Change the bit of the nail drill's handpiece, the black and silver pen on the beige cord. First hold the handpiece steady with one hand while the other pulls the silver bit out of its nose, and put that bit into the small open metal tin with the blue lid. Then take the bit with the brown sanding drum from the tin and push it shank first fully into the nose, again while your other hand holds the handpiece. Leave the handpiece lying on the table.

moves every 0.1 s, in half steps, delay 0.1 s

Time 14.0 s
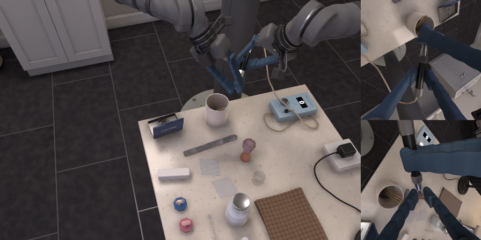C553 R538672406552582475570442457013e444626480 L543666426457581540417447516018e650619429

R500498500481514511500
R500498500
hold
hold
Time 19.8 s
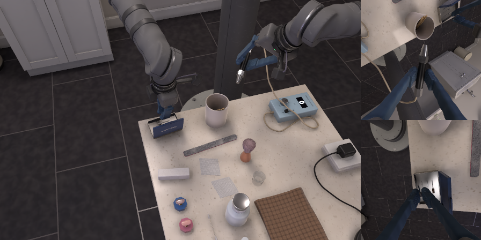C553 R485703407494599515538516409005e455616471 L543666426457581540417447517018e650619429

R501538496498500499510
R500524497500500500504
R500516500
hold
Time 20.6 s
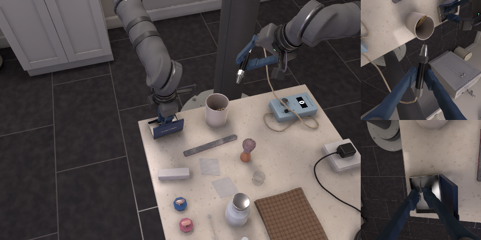C553 R485711406494599515538516409010e459621470 L543666426457581540417447517018e650619429

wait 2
R499482502497504500500
R499468504497510500503
R498468506497522500500
R498480506500532500504
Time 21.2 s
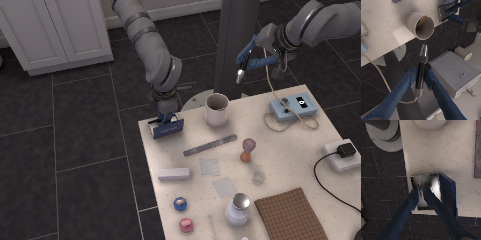C553 R484708407494599514534515407010e457620471 L543666426457581540417447517018e650619429

R498490503500540500500 L500500500
R498494503499542502503
R499498504497544500500e486514512
R499498504497544500500
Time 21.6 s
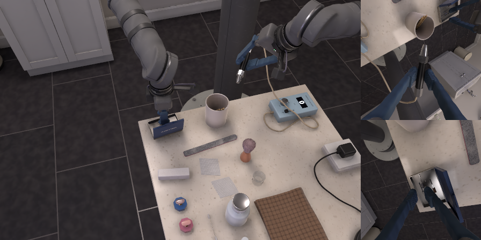C553 R484706407497599514511514402017e454619472 L543666426457581540417447517018e650619429

R499498504497544500500
R498498503497544500504
R499498504497544500500
R499500504497544500503
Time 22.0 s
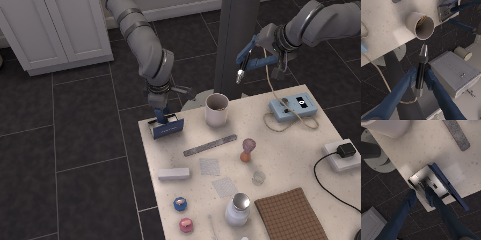C553 R484705408501599512483512402021e451621474 L543666426457581540417447517018e650619429

R499500504499544502500
R498500503499544502500
R498500503497544500500
R499498502497544500504
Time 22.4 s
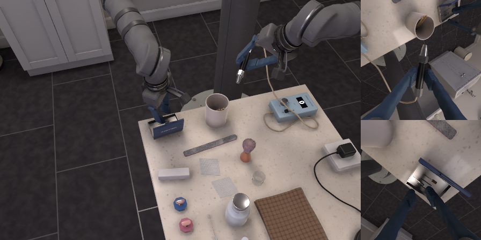C553 R483705409503599511457511410024e449623476 L543666426457581540417447516018e650619429

R499498504497546500500
R498500503497546500500
R498500503497544500500e488520516
R498500503497544500505
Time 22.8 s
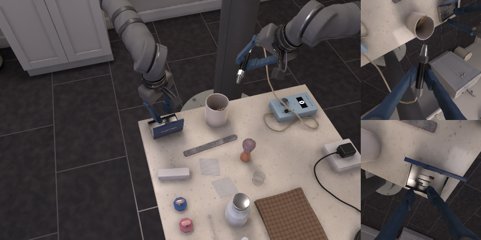C553 R483705409505600508433509426028e446625479 L543666426457581540417447517018e650619429

R498500503499544502500
R498500503498546503500
R500498503496544502500
R500498503497542500500
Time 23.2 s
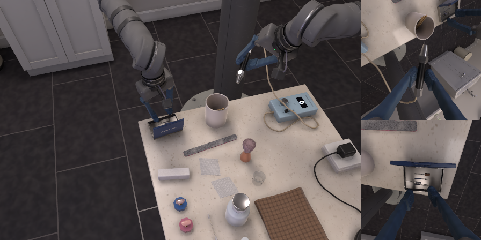C553 R483705410506600505415507448033e444628481 L543666426457581540417447516018e650619429

R498500503498528499500
R499500502500514500503
R500500500500504500503
R501500498500500500503
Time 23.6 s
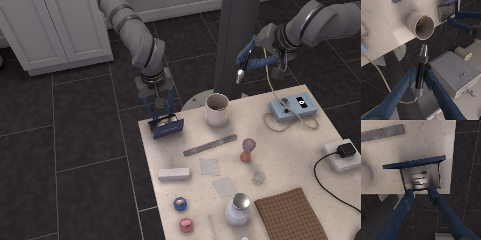C553 R483705410507600503408507462033e442630483 L543666426457581540417447517018e650619429

R501500498500500500500
R500500500
hold
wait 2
R519506469
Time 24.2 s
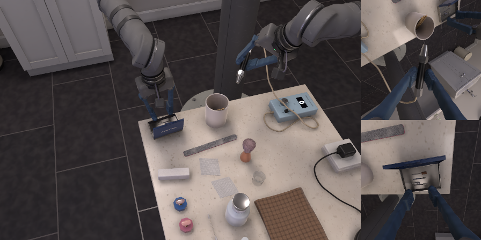C553 R483705410507600503408507462036e442630483 L543666426457581540417447517018e650619429

R534512443500502500500
R534518446
R518522471
R503518492
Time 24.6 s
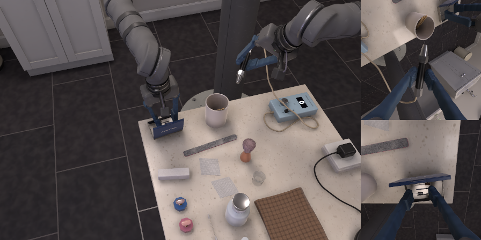C553 R487707403507600503408507463036e451630477 L544666426457581540417447517018e650619429

hold
hold
hold
hold
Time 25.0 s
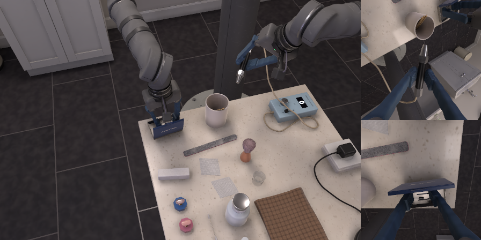C553 R488709402507600503407507463036e452631477 L543666426457581540417447517018e650619429

hold
R500502500
hold
R500504500
R500504500
R500504500
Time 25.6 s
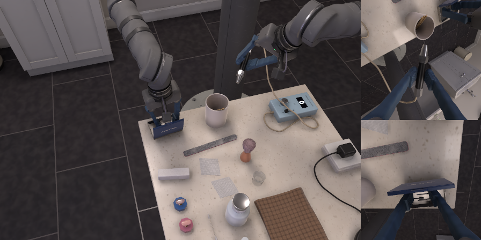C553 R488709402507600502407507463036e452631477 L543666426457581540417447517018e650619429

hold
R500504500
hold
R500504500
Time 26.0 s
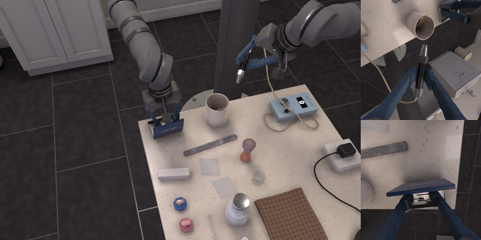C553 R488710402507600503407507463036e453631477 L543666426457581540417447517018e650619429

R500504500
hold
R500500500
hold
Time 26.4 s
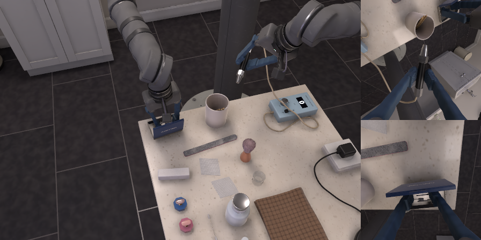C553 R488710402506600502407507463036e453631477 L543666426457581540417447517018e650619429

hold
hold
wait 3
R500502500
R502504501
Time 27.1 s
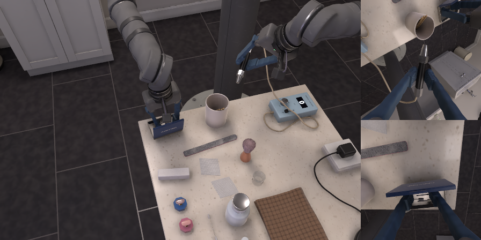C553 R488710402507600503407507463036e453631477 L543666426457581540417447517018e650619429

hold
hold
R500504500
hold
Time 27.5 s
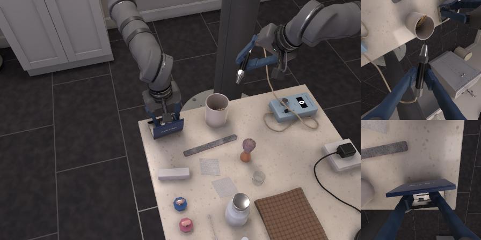C553 R488710402506600502407507463036e453631477 L543666426457581540417447517018e650619429

R497504500
hold
R496504499
R496504499
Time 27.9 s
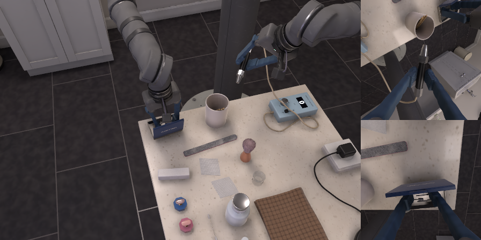C553 R487710402506600502407507463036e453631477 L543666426457581540417447517018e650619429

R496504499
R496504499
hold
R496504499
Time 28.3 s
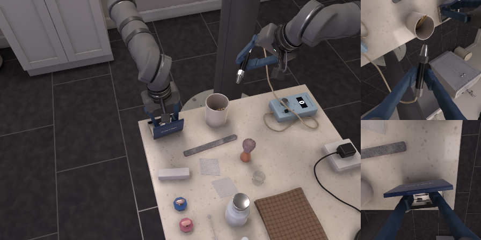C553 R487710402506600502407507463036e453631477 L543666426457581540417447517018e650619429

hold
hold
R498500499
hold
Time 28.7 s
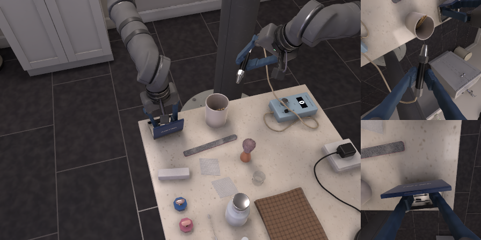C553 R486711401507600503407507463036e453631477 L543666426457581540417447517018e650619429

hold
hold
R503496500499500504500
R506494502497500508500
R509494505495500509500
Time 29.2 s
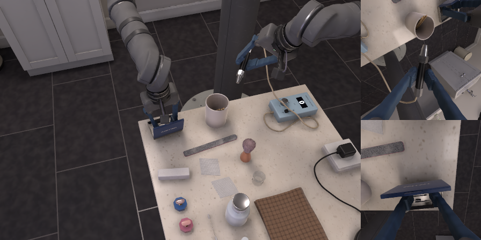C553 R486711401505600502407506463036e453631477 L543666426457581540417447517018e650619429

R509498505496500512500
R509502505496500512500
R510504503497500510500
R504506501498500506500
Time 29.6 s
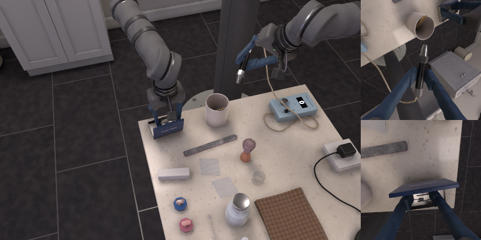C553 R488710402498600499407498463036e453631477 L543666426457581540417447517018e650619429

R502506501
hold
R500504500
hold
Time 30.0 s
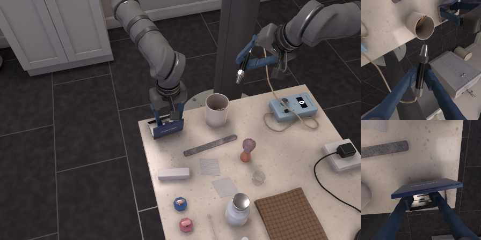C553 R488711402496600498407496463036e453631476 L543666426457581540417447517018e650619429

R497504500
hold
R496504499
hold
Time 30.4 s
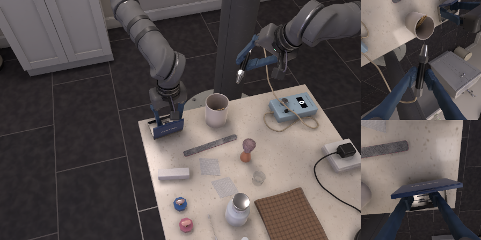C553 R488711402496600498407496463036e453631476 L543666426457581540417447517018e650619429

R494504498
R494504498
hold
R496504499
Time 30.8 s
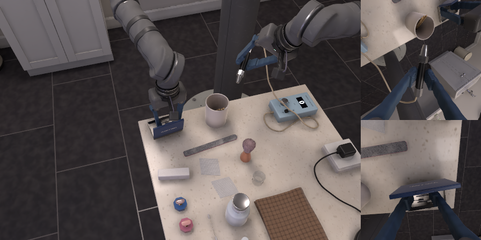C553 R488711402496600498407496463036e453631476 L543666426457581540417447517018e650619429

R496504499
hold
hold
hold
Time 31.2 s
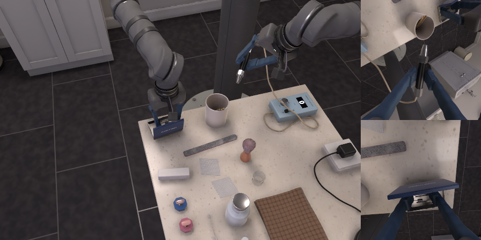C553 R487711402496600498407496463036e453631476 L543666426457581540417447517018e650619429

hold
hold
R499504502500500500496
R497504500501500498493
R496504499
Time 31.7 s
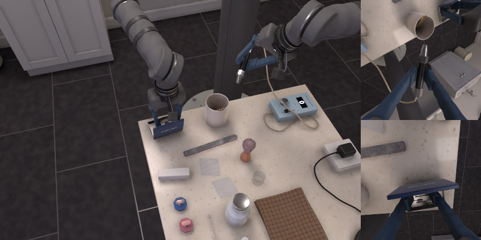C553 R487711402496600498407496463036e453631476 L543666426457581540417447517018e650619429

R496504499
R494504498
R493504500501500498495
R491504498
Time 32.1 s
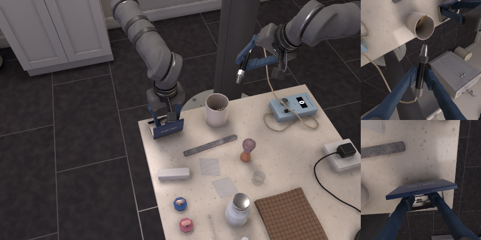C553 R487711401497600499407497462030e453631476 L544666426457581540417447517018e650619429

R493506500502500497500
R491506498
R491508498501500496500
R491508498502500494500
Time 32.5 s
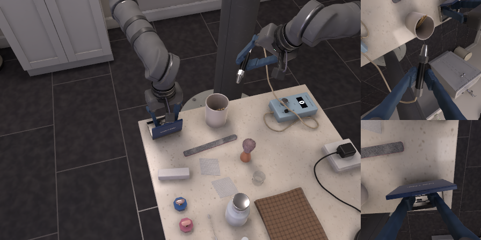C553 R486711401498600499407498462027e453630476 L543666426457581540417447517018e650619429

hold
R493508500504502495500
R493510500504502495500
R493510500502500494500
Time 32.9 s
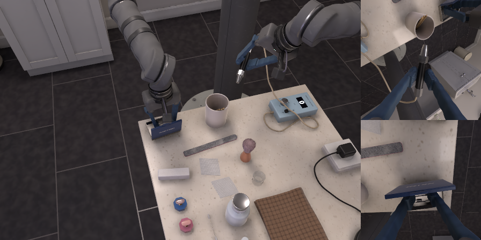C553 R485711401501600500407501462027e453630477 L543666426457581540417447517018e650619429

hold
R494510501501500498500
R494512501
hold
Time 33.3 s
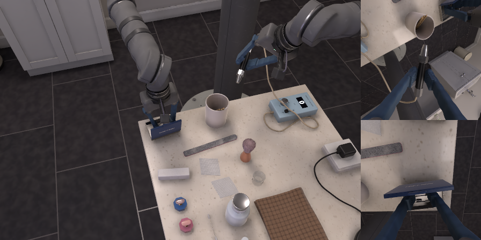C553 R485710401504600501407504462027e453631477 L543666426457581540417447517018e650619429

hold
R494510501499500504500
R494508501498500509500
R494506501496500512500
R497504500495502514500
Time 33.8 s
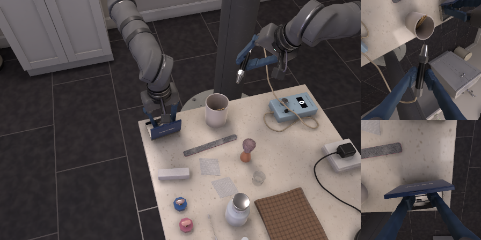C553 R484711400501600500407501462027e453630477 L543666426457581540417447517018e650619429

R497502500495502514500
R497502500496500512500
R497502500500500507503
R496500499500500503506
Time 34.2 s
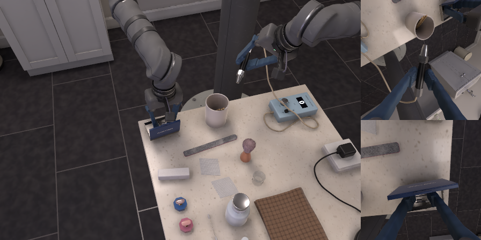C553 R484711400493600497407492463026e453630476 L543666426457581540417447517018e650619429

R496500499501500498500
R494500498501500496500
R497502498502500494500
R497502498502500494500
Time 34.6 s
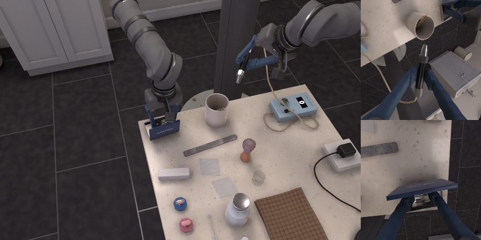C553 R483711400493600497408492463032e453630476 L543666426457581540417447517018e650619429

hold
hold
hold
hold
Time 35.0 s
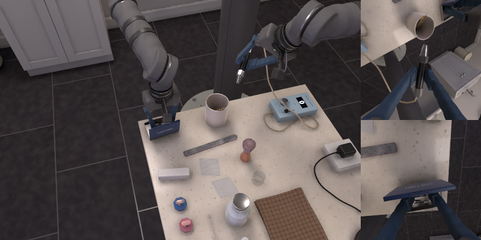C553 R483711400495600498407495462032e453630476 L543666426457581540417447517018e650619429

R502498501501500498500
R503496502502500497500
R508496503
R510498503
R508502503
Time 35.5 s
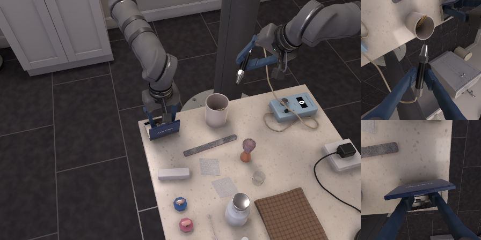C553 R483711400497600499407496462032e453630476 L543666426457581540417447517018e650619429

R503506502
hold
R500504500
hold
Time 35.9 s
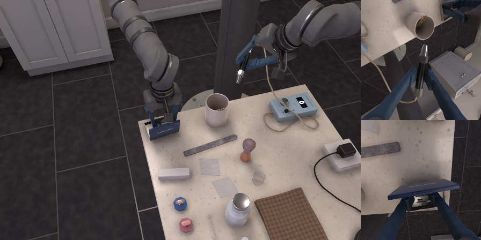C553 R484711401497600499407496463032e453630476 L543666426457581540417447517018e650619429

R498504499
hold
R496504499
hold
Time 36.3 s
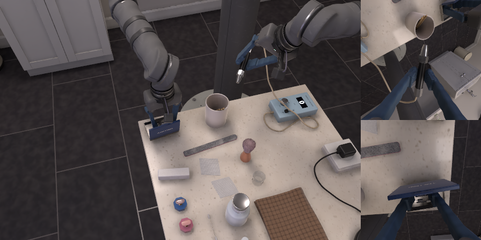C553 R484711401497600499407496463032e453630476 L543666426457581540417447517018e650619429

R494504498
R494504498
R494504498
R496504499501500498500
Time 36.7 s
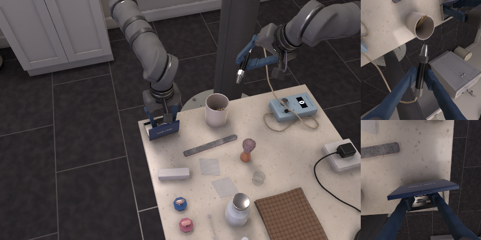C553 R484711400497600499407496462032e453630476 L543666426457581540417447517018e650619429

R494504501
R493504500
R493504500501500498500
hold
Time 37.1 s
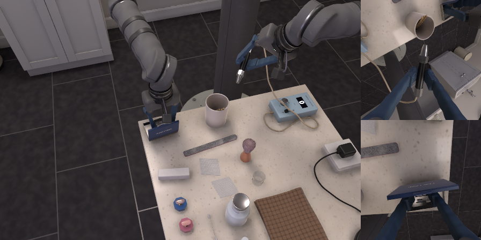C553 R483711400497600499407497462032e453630476 L543666426457581540417447517018e650619429

R496504499
R496504499500500497500
R496504499501500496500
R496506499
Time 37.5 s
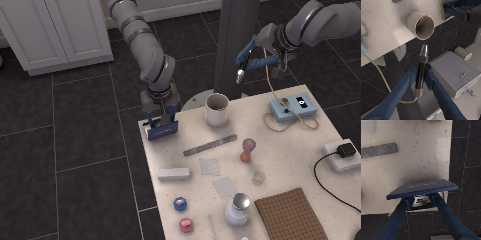C553 R483711400498600499407498462032e453630476 L543666426457581540417447517018e650619429

R496506499502500497500
R494506501502500497500
R494506501502500497500
R494508501502502497500
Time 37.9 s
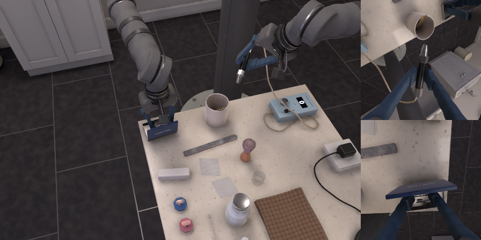C553 R483711400501600500407500462031e453630476 L543666426457581540417447517018e650619429

R494508501502502497500
R494508501502500497500
R493508500502500497500
hold
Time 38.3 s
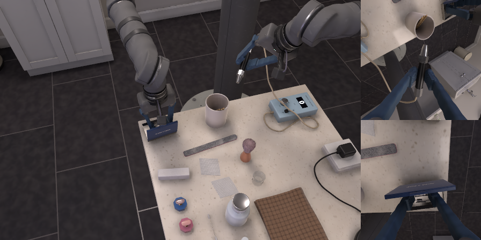C553 R482711400502600501407503463031e453630476 L544666426457581540417447517018e650619429

hold
hold
hold
hold
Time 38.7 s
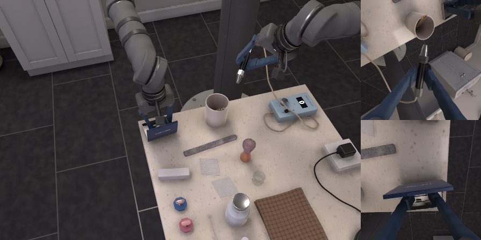C553 R482711399503600501407503463031e453630476 L543666426457581540417447517018e650619429

R500508503499500502500
R502508504498500506500
R505508504497500508500
R505506504498500509500
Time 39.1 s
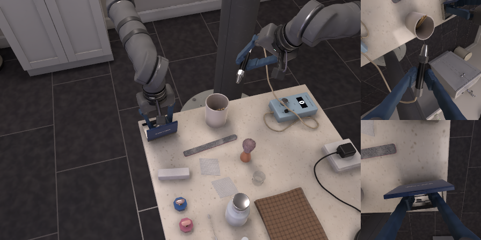C553 R482711399502600500407502462032e453630476 L543666426457581540417447517018e650619429

R508506506
R511506506500500503500
R511504506
R511504506
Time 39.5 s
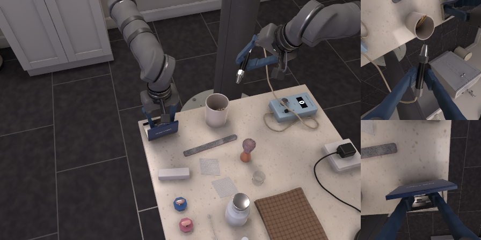C553 R483711400497600499407497463032e453630476 L543666426457581540417447517018e650619429

R511504506
R511504506
R511504506
R509504505
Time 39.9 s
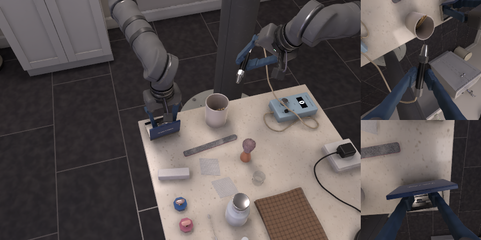C553 R484711401497600498407497463032e453630476 L543666426457581540417447517018e650619429

hold
R505502504
R503498502
R502496501501500498503
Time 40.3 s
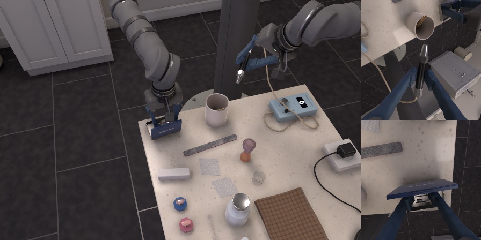C553 R486711401497600499407497463032e453630476 L543666426457581540417447517018e650619429

hold
R500498500
hold
hold
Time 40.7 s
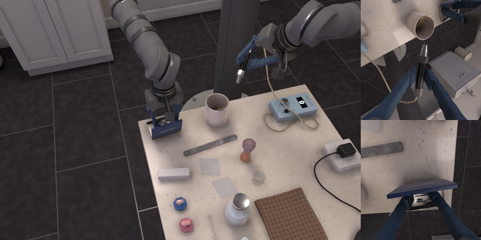C553 R486710401498600499407498463035e453630476 L543666426457581540417447517018e650619429

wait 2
R500502500
R500504500
R500504500
R500504500
hold
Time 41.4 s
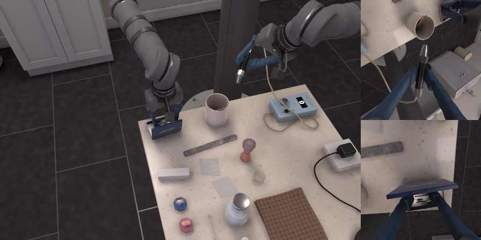C553 R486711401498600499407497463035e453630476 L543666426457581540417447517018e650619429

hold
R498504499
hold
R496504499
